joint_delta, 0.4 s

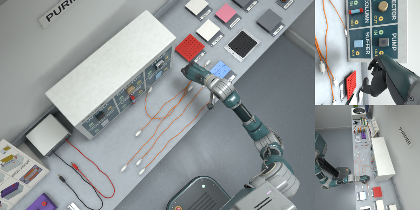R joints 9 30 3 107 25 -53 -46, 601 -337 146, 54 -48 -69, 76 63 15, 14, tips 17 26 107, 18 68 108, 7 43 74, -10 40 66, -21 39 60. Torso joints 795. Base. Camera 292 161 1483, 20 -19 -96, -66 -76 1

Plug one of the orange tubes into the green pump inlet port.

R543375487352153507622499t500500500m500500500r500500500l500500499 B500500500
